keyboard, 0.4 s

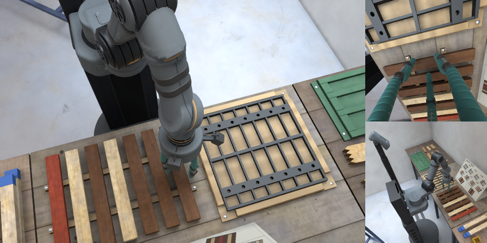R -9 862 328, 0 100 1, 72 1 -69, 61. Camera 918, -1 88 47, 100 1 0

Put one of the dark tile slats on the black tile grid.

> f17 s1
